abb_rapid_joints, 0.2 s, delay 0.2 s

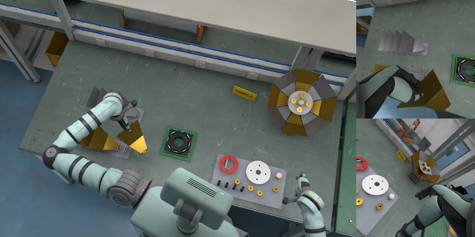R joints 7 54 -5 130 75 -94 52, 392 -293 202, 0 0 -100, 97 25 0, 81, tips 13 -10 103, 17 85 106, 3 88 105. L joints -24 80 22 118 123 -110 123, 265 435 219, -23 -63 -74, -25 -70 67, 0, tips 13 -32 104, 20 -44 105, 5 -44 104. Torso joints 336. Base. Camera -157 -80 1718, 35 22 -91, 50 -87 -1
T_ROB_R: MoveAbsJ [7.4,54.3,-4.6,130.2,75.1,-94.2,51.7], vmax, fine, tool0;
T_ROB_R: g_MoveTo 80.6;
T_ROB_R: Set_thumb [12.6,-9.7,103.4];
T_ROB_R: Set_index [17.4,84.6,105.6];
T_ROB_R: Set_middle [3.3,88.4,105.0];
T_ROB_L: MoveAbsJ [-23.8,80.5,21.9,117.8,122.9,-110.3,123.2], vmax, fine, tool0;
T_ROB_L: g_MoveTo 0.0;
T_ROB_L: Set_thumb [12.8,-32.3,103.6];
T_ROB_L: Set_index [20.1,-43.9,104.9];
T_ROB_L: Set_middle [4.8,-44.5,104.4];
Set_torso [336.0];
Set_base [0.0,0.0,0.0];

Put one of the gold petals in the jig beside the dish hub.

T_ROB_R: MoveAbsJ [7.4,54.3,-4.5,130.2,75.2,-94.2,51.6], vmax, fine, tool0;
T_ROB_R: Set_thumb [12.4,-9.5,103.1];
T_ROB_R: Set_index [17.5,87.7,104.5];
T_ROB_L: MoveAbsJ [9.1,82.2,-7.1,120.5,126.3,-116.0,112.5], vmax, fine, tool0;
T_ROB_L: Set_thumb [13.8,-39.9,101.0];
T_ROB_L: Set_index [19.2,-40.9,103.9];
T_ROB_L: Set_middle [5.4,-42.1,102.7];
